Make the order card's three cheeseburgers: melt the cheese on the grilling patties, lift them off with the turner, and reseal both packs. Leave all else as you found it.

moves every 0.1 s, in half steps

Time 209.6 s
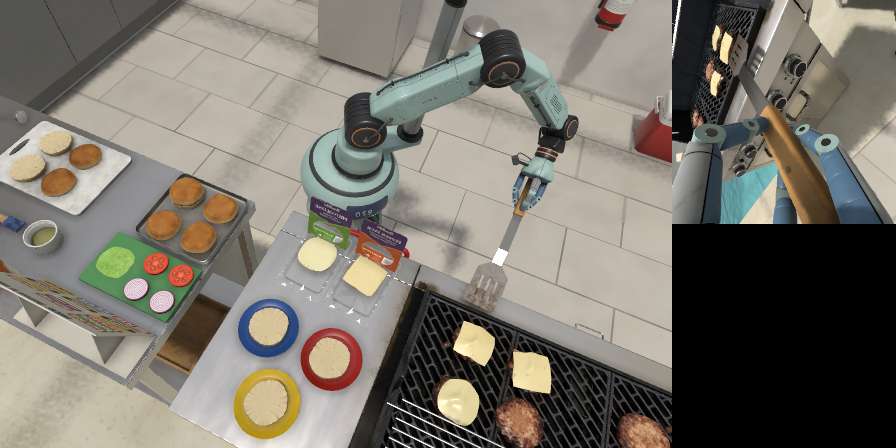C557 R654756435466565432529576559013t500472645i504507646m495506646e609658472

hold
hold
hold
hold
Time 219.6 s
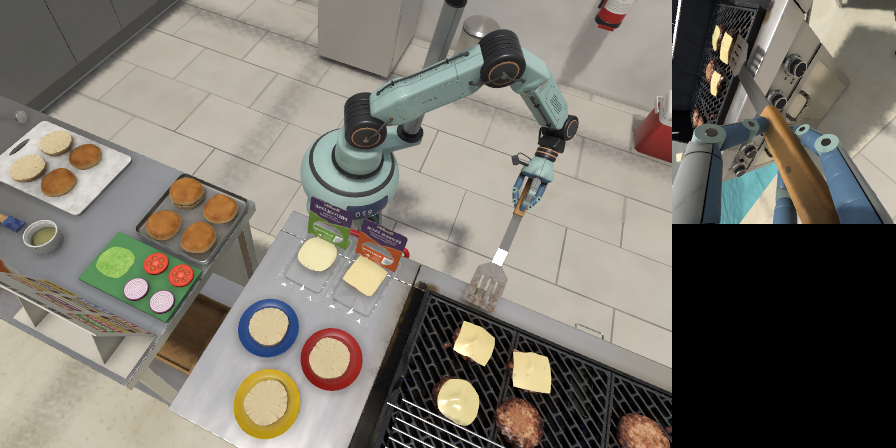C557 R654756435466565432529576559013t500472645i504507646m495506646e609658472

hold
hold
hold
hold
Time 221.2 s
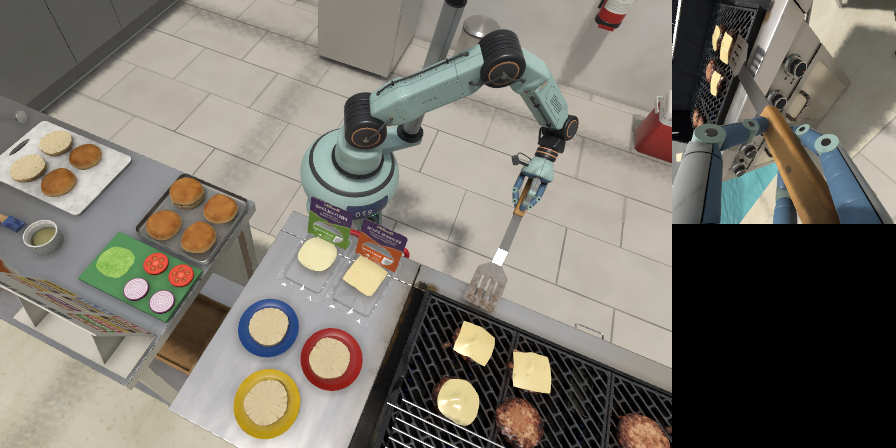C557 R654756435466565432529576559013t500472645i504507646m495506646e609658472

hold
hold
hold
hold
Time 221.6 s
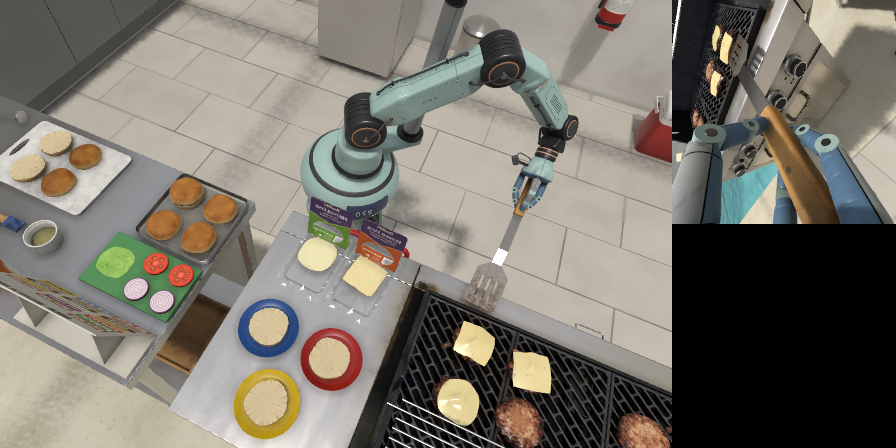C557 R654756435466565432529576559013t500472645i504507646m495506646e609658472

hold
hold
hold
hold
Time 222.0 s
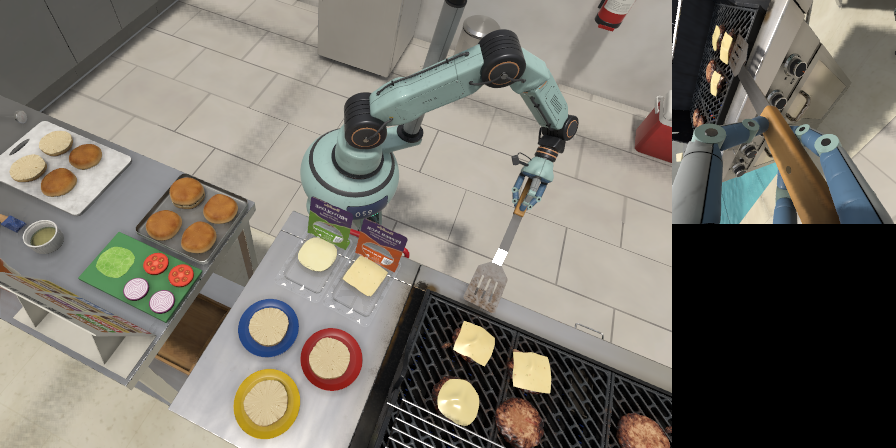C557 R654756435466565432529576559013t500472645i504507646m495506646e609658472

hold
hold
hold
hold
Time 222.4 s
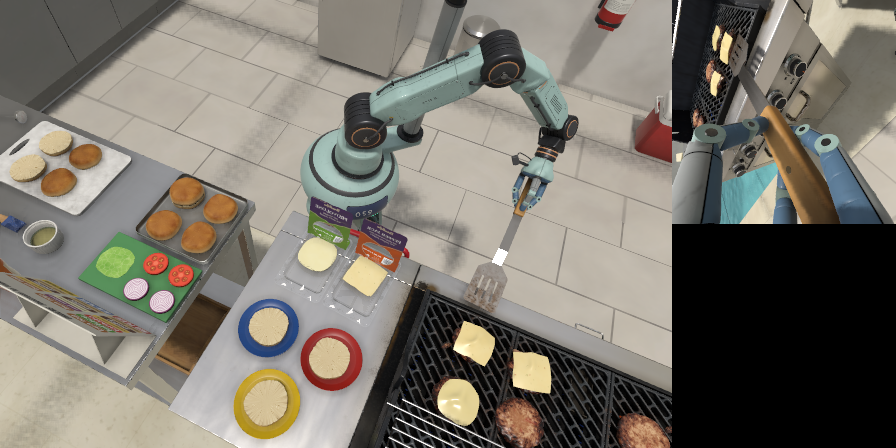C557 R654756435466565432529576559013t500472645i504507646m495506646e609658472

hold
hold
hold
hold
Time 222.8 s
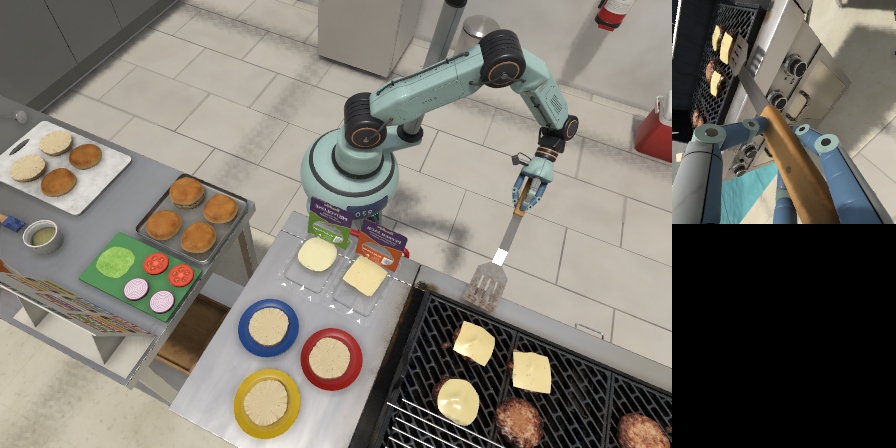C557 R654756435466565432529576559013t500472645i504507646m495506646e609658472

hold
hold
hold
hold
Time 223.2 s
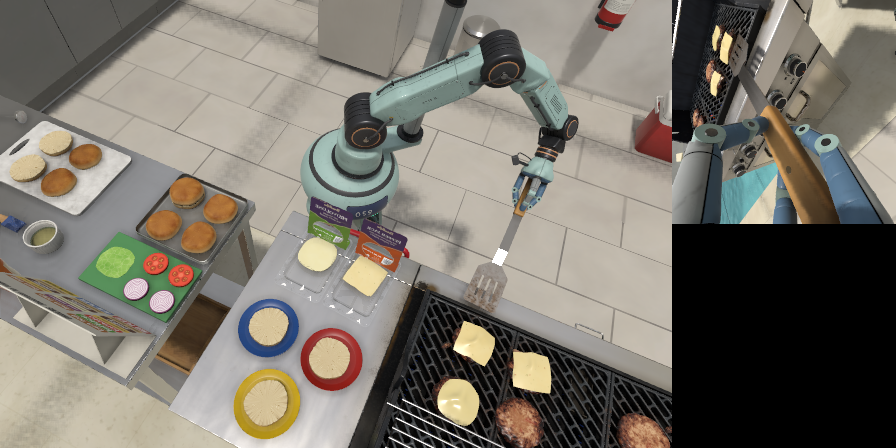C557 R654756435466565432529576559013t500472645i504507646m495506646e609658472

hold
hold
hold
hold
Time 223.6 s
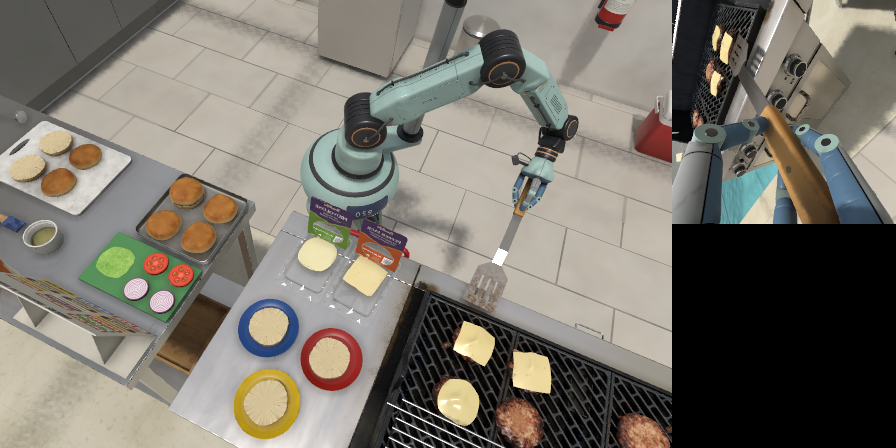C557 R654756435466565432529576559013t500472645i504507646m495506646e609658472

hold
hold
hold
hold
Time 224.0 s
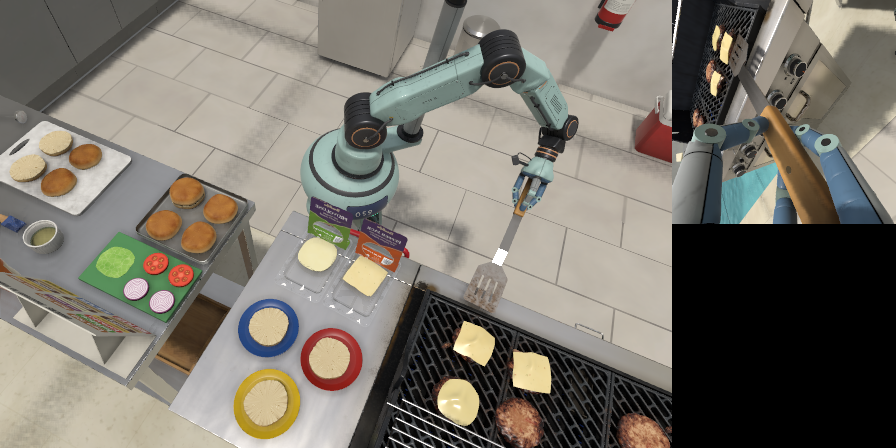C557 R654756435466565432529576559013t500472645i504507646m495506646e609658472

hold
hold
hold
hold
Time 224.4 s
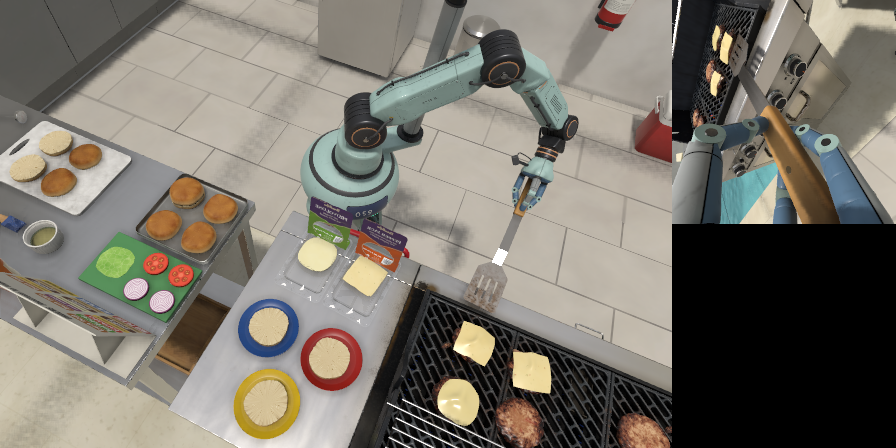C557 R654756435466565432529576559013t500472645i504507646m495506646e609658472

hold
hold
hold
hold
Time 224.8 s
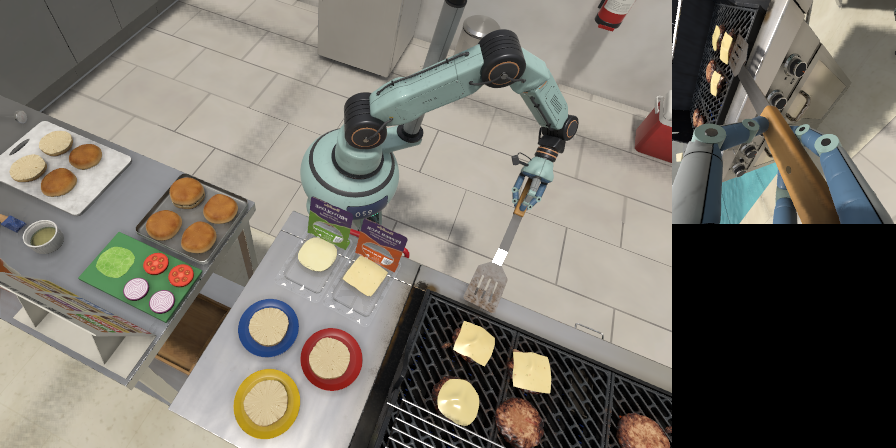C557 R654756435466565432529576559013t500472645i504507646m495506646e609658472

hold
hold
hold
hold
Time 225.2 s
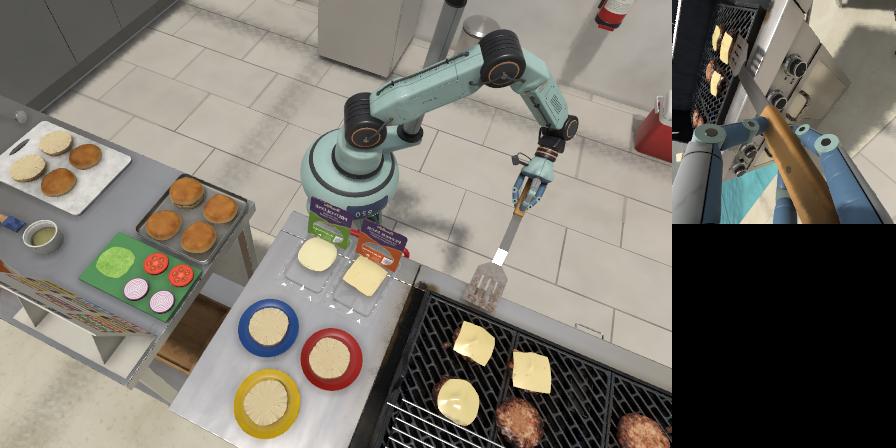C557 R654756435466565432529576559013t500472645i504507646m495506646e609658472

hold
hold
hold
hold
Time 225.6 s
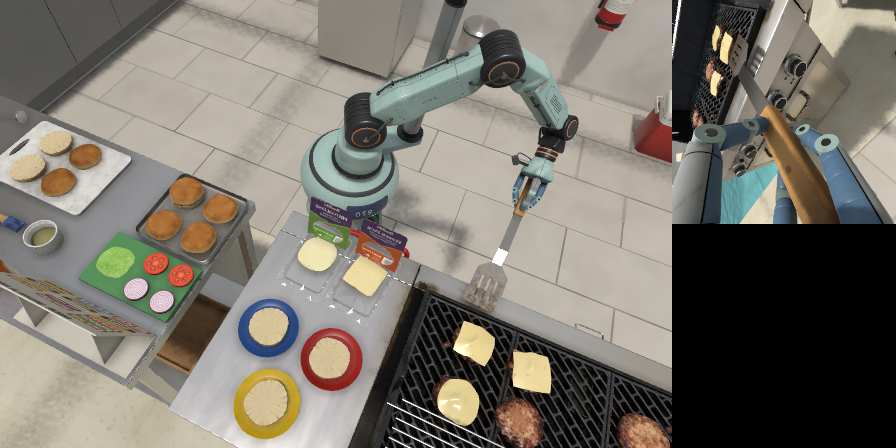C557 R654756435466565432529576559013t500472645i504507646m495506646e609658472

hold
hold
hold
hold
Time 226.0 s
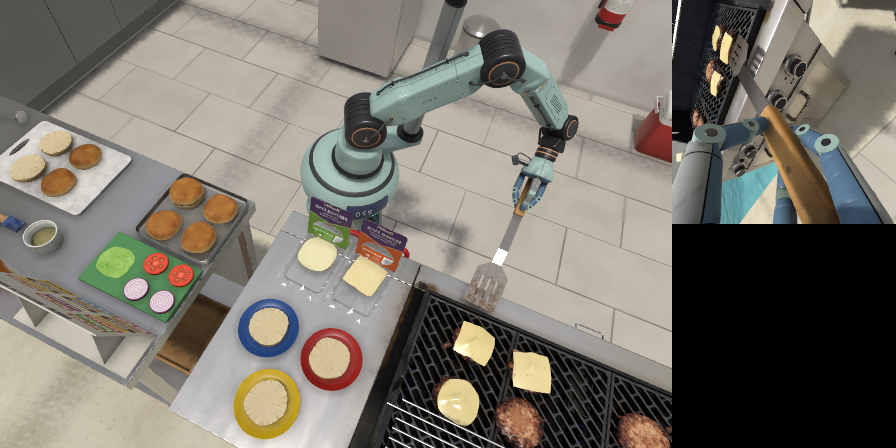C557 R654756435466565432529576559013t500472645i504507646m495506646e609658472

hold
hold
hold
hold
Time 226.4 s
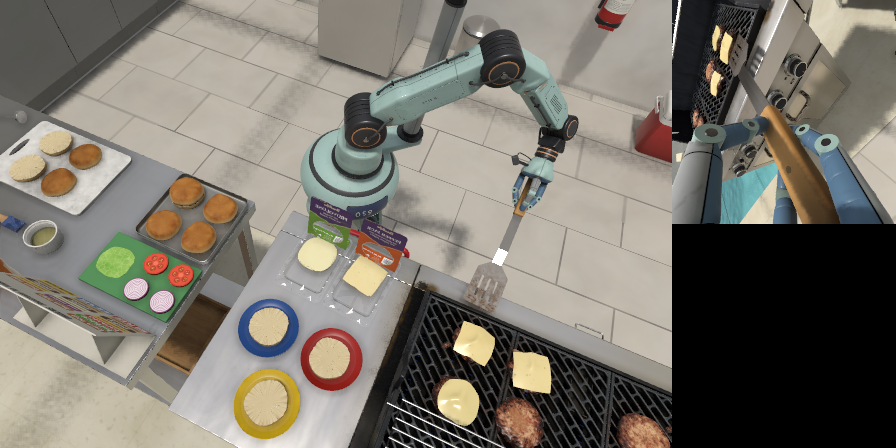C557 R654756435466565432529576559013t500472645i504507646m495506646e609658472

hold
hold
hold
hold
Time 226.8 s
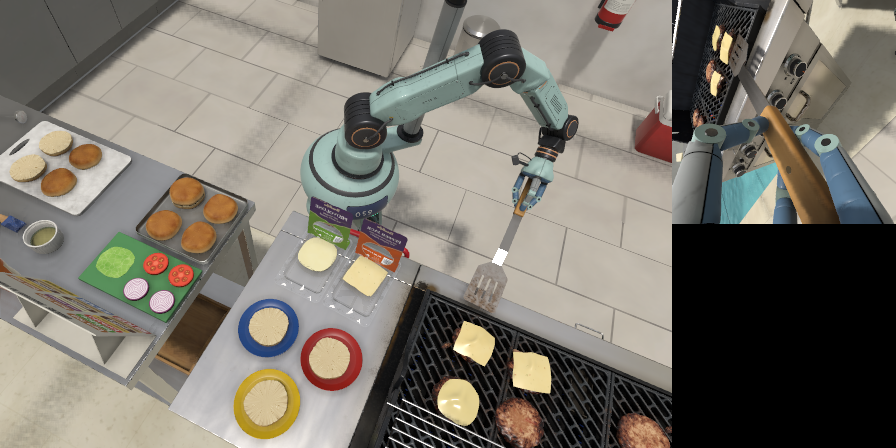C557 R654756435466565432529576559013t500472645i504507646m495506646e609658472

hold
hold
hold
hold
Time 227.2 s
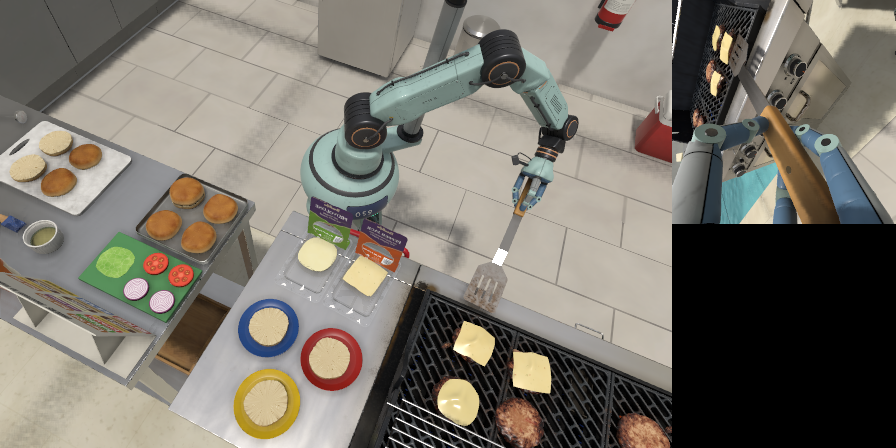C557 R654756435466565432529576559013t500472645i504507646m495506646e609658472

hold
hold
hold
hold
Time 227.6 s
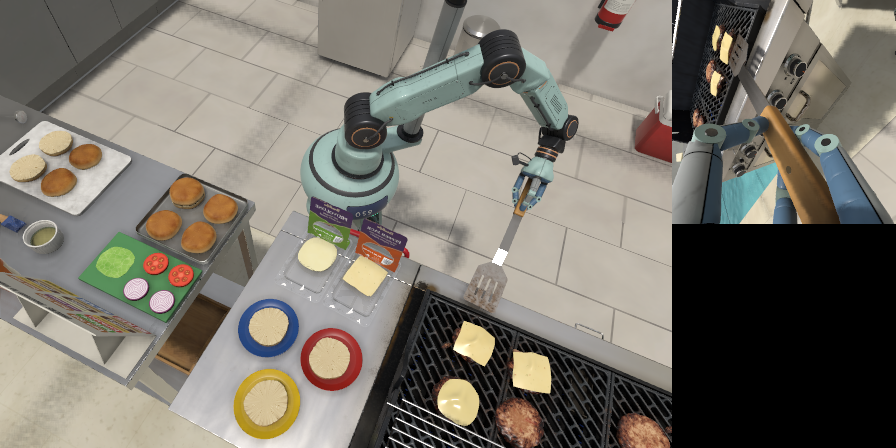C557 R654756435466565432529576559013t500472645i504507646m495506646e609658472

hold
hold
hold
hold
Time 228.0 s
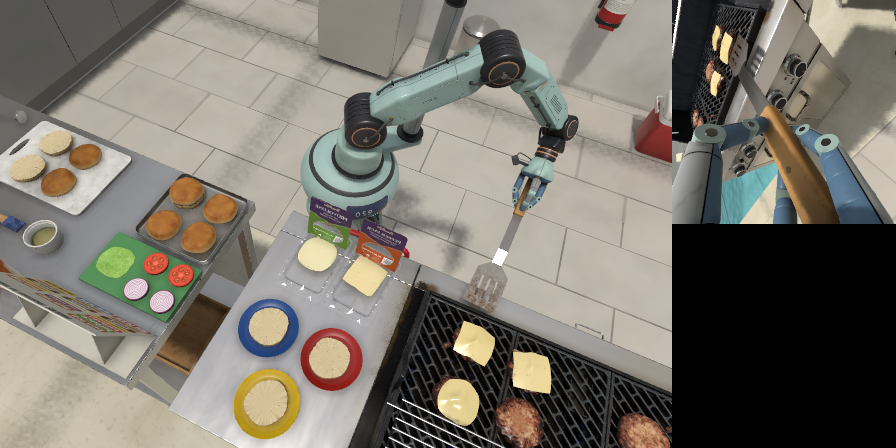C557 R654756435466565432529576559013t500472645i504507646m495506646e609658472

hold
hold
hold
hold
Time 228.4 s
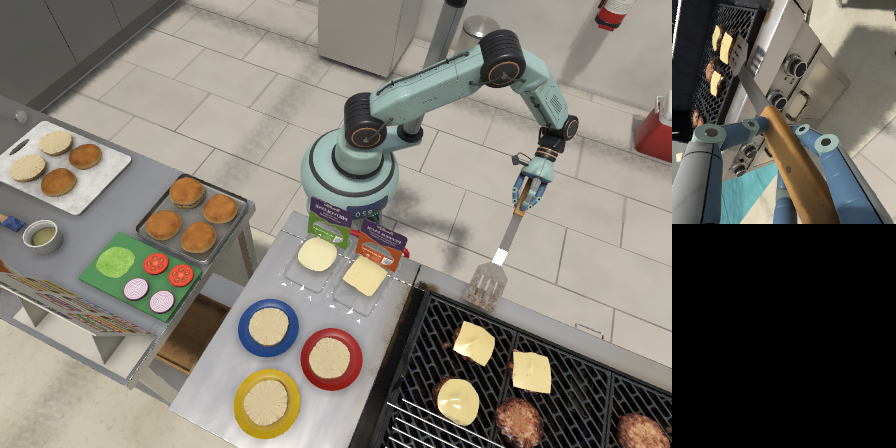C557 R654756435466565432529576559013t500472645i504507646m495506646e609658472

hold
hold
hold
hold
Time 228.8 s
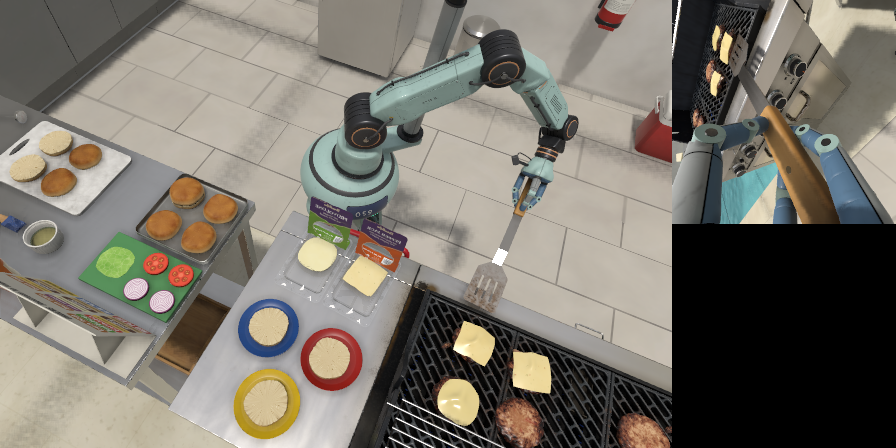C557 R654756435466565432529576559013t500472645i504507646m495506646e609658472

hold
hold
hold
hold
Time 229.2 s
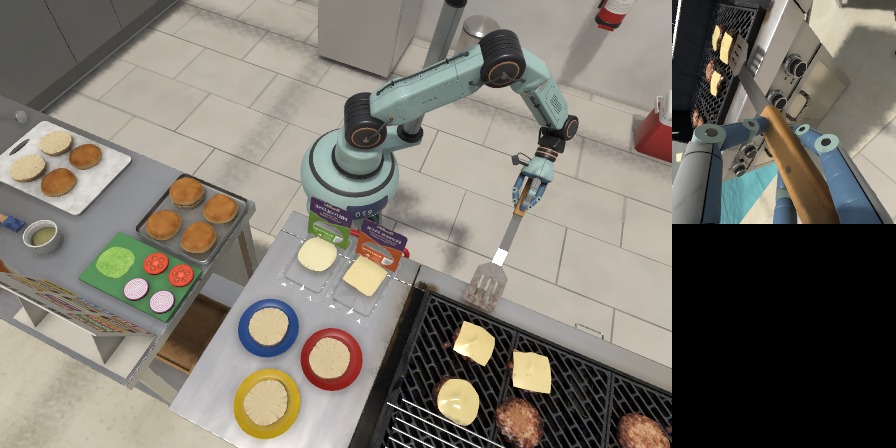C557 R654756435466565432529576559013t500472645i504507646m495506646e609658472

hold
hold
hold
hold
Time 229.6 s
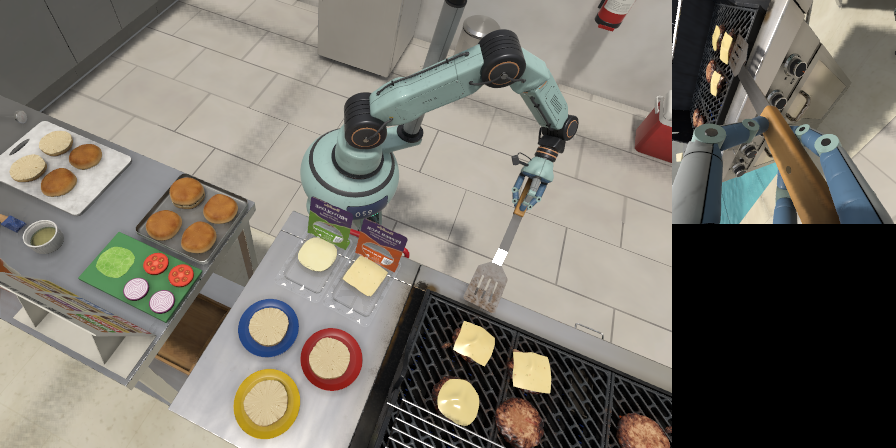C557 R654756435466565432529576559013t500472645i504507646m495506646e609658472

hold
hold
hold
hold
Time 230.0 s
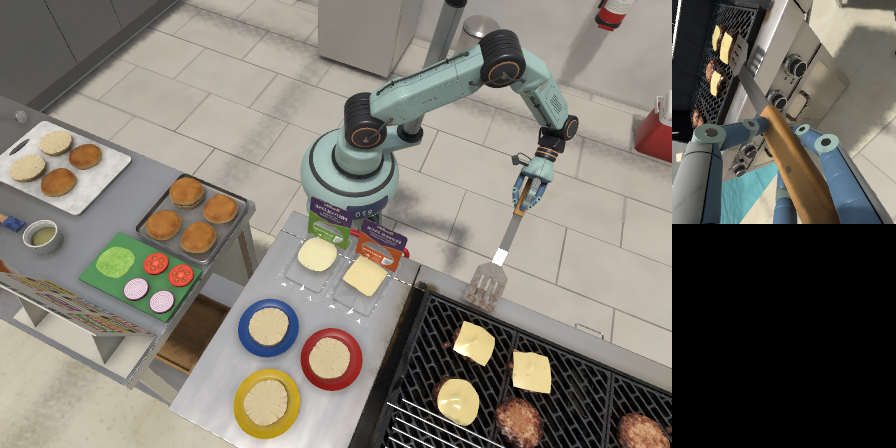C557 R654756435466565432529576559013t500472645i504507646m495506646e609658472

hold
hold
hold
hold
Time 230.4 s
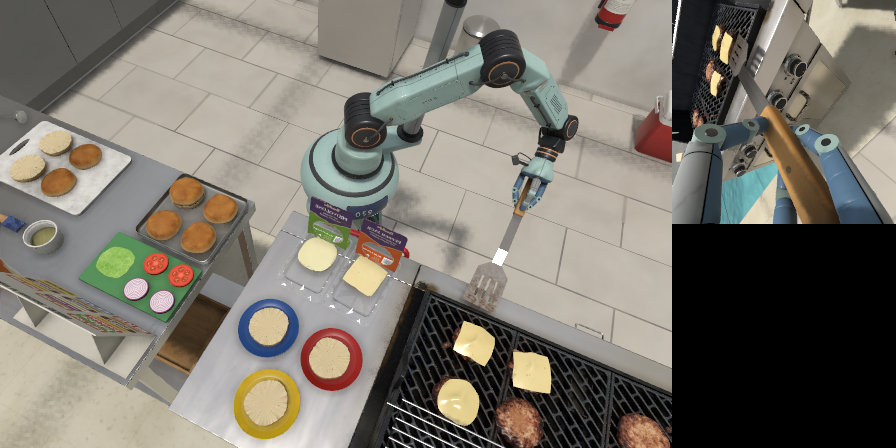C557 R654756435466565432529576559013t500472645i504507646m495506646e609658472

hold
hold
hold
hold
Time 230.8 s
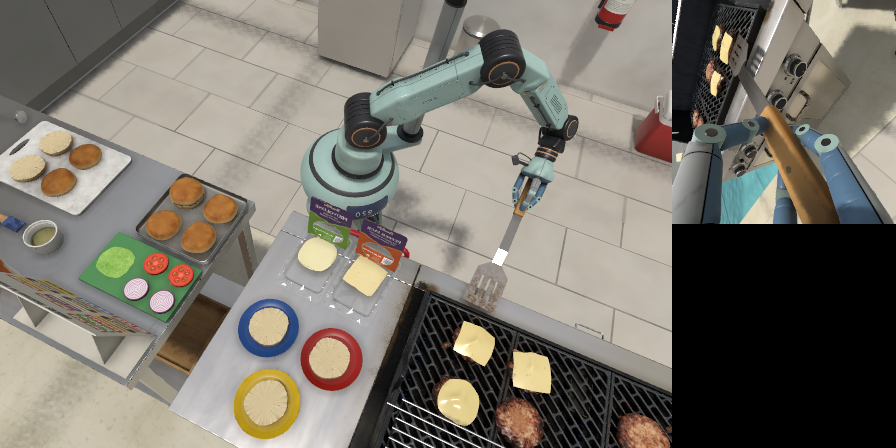C557 R654756435466565432529576559013t500472645i504507646m495506646e609658472

hold
hold
hold
hold
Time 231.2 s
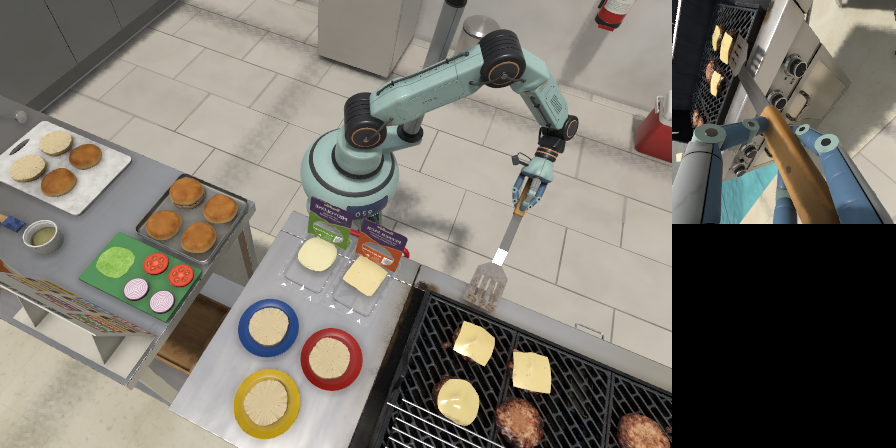C557 R654756435466565432529576559013t500472645i504507646m495506646e609658472

hold
hold
hold
hold
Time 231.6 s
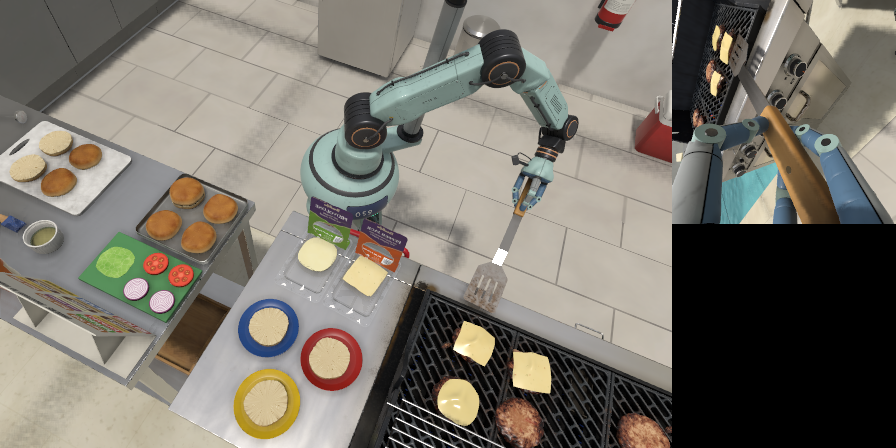C557 R654756435466565432529576559013t500472645i504507646m495506646e609658472

hold
hold
hold
hold
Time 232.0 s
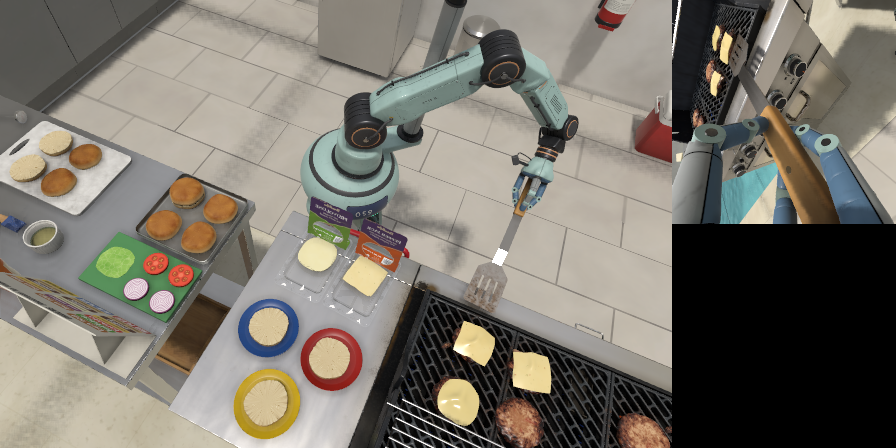C557 R654756435466565432529576559013t500472645i504507646m495506646e609658472

hold
hold
hold
hold
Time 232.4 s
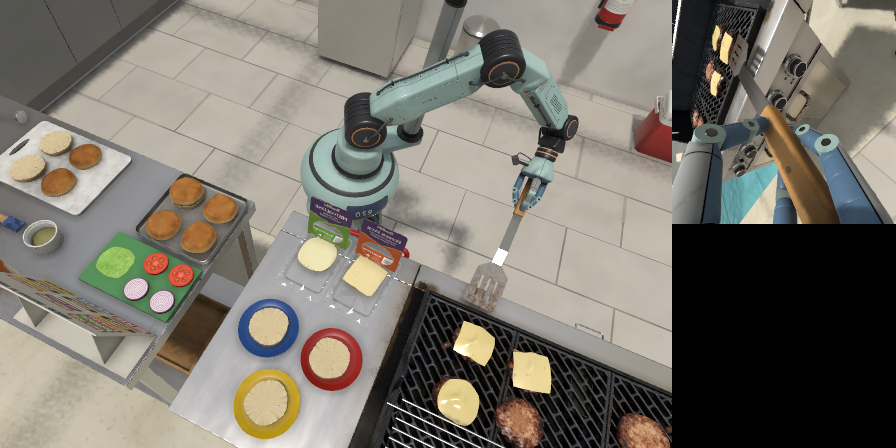C557 R654756435466565432529576559013t500472645i504507646m495506646e609658472

hold
hold
hold
hold
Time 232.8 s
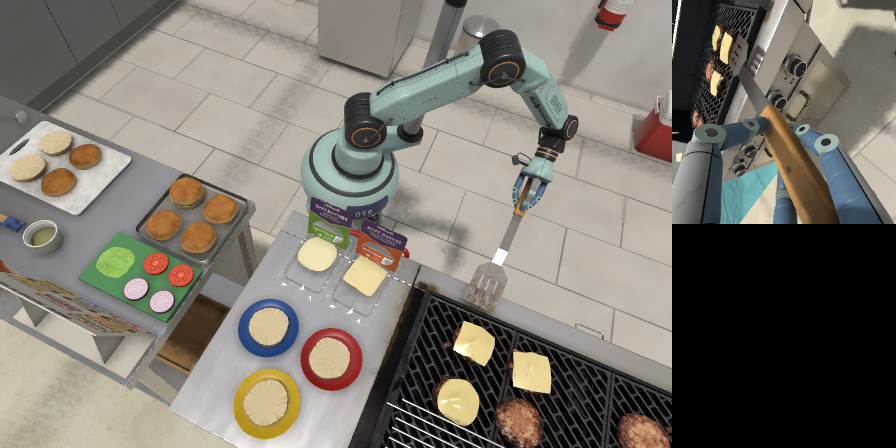C557 R654756435466565432529576559013t500472645i504507646m495506646e609658472

hold
hold
hold
hold
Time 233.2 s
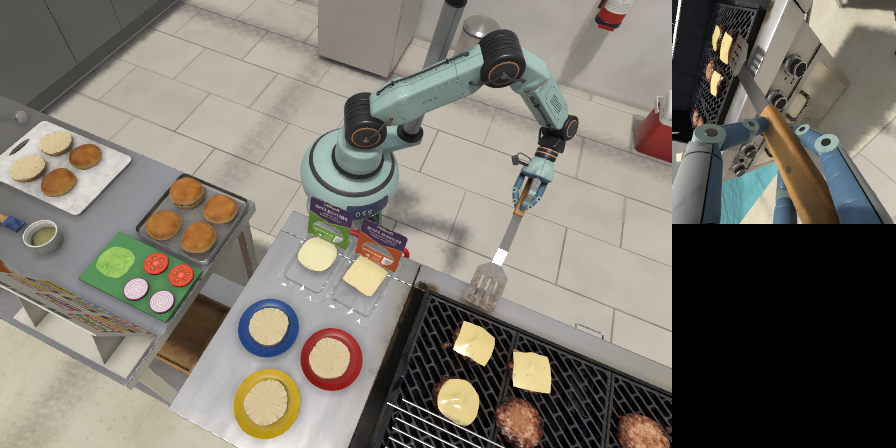C557 R654756435466565432529576559013t500472645i504507646m495506646e609658472

hold
hold
hold
hold
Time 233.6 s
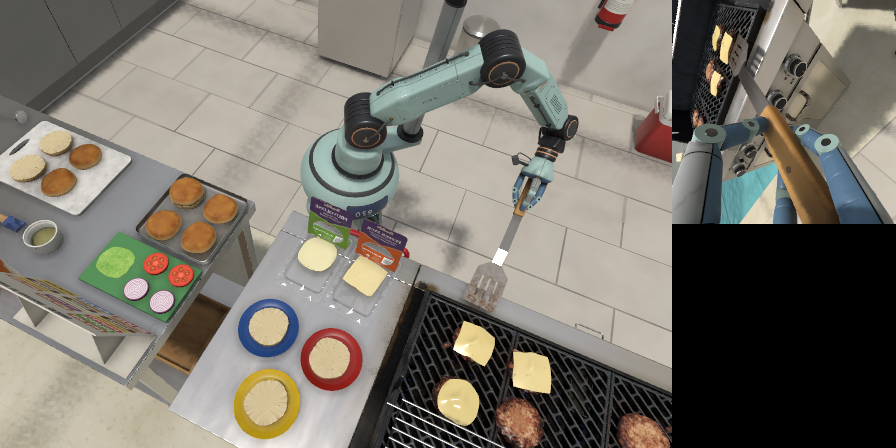C557 R654756435466565432529576559013t500472645i504507646m495506646e609658472

hold
hold
hold
hold
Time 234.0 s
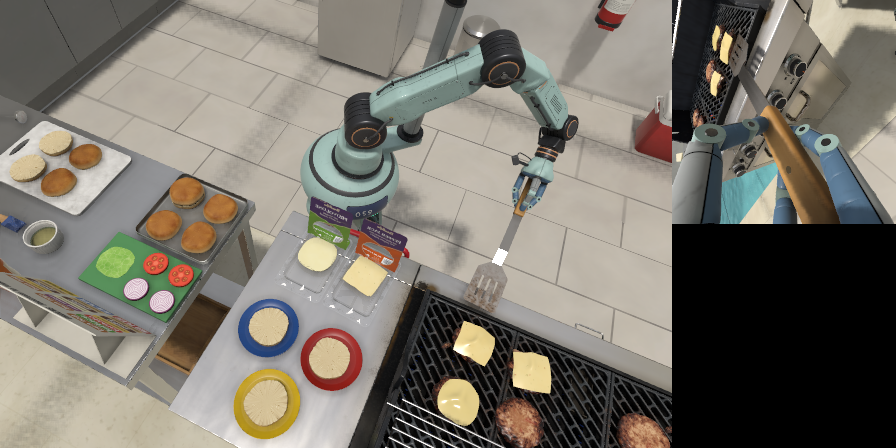C557 R654756435466565432529576559013t500472645i504507646m495506646e609658472

hold
hold
hold
hold
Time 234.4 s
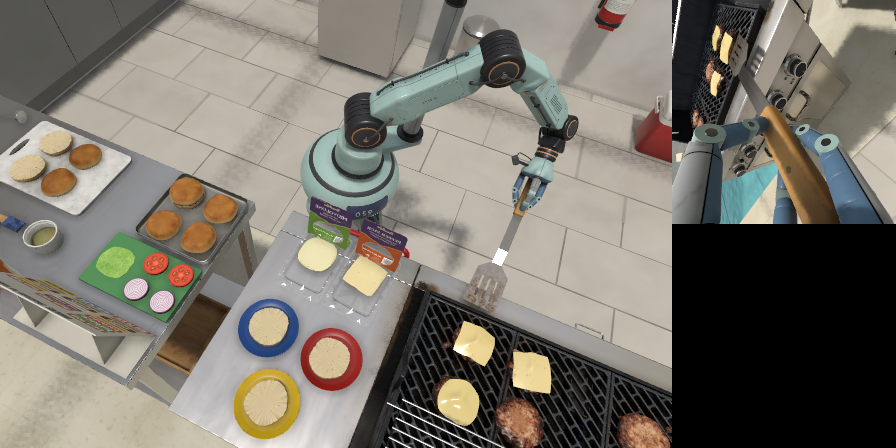C557 R654756435466565432529576559013t500472645i504507646m495506646e609658472

hold
hold
hold
hold
